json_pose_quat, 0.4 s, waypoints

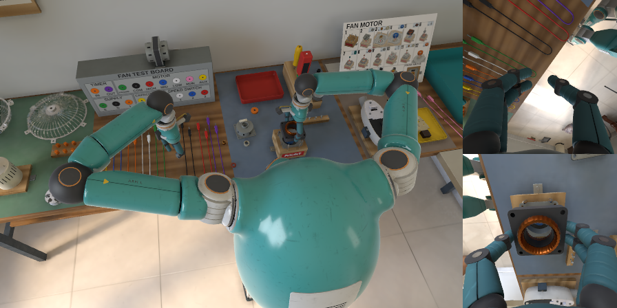R 392 -98 127, 0 1 -100, 100 1 0, 76, tips 0 -48 146, 12 45 147, -12 45 147. L 315 347 203, -2 0 -100, -87 -50 2, 25, tips 0 22 146, 12 -21 147, -12 -20 147. Base. Camera -254 233 1068, 52 -7 -85, -15 -99 -1
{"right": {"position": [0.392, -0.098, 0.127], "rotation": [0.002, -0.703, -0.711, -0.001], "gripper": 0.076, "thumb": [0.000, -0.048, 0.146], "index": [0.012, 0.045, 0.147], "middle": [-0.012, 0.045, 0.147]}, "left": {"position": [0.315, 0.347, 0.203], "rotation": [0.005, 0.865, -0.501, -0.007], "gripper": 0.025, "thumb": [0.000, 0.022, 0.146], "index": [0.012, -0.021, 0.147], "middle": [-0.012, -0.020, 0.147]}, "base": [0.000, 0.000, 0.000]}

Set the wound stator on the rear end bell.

{"right": {"position": [0.392, -0.097, 0.098], "rotation": [0.001, -0.707, -0.707, -0.005], "gripper": 0.062, "thumb": [0.000, -0.024, 0.143], "index": [0.012, 0.026, 0.145], "middle": [-0.012, 0.025, 0.145]}, "left": {"position": [0.315, 0.346, 0.203], "index": [0.012, -0.020, 0.146], "middle": [-0.012, -0.019, 0.146]}}
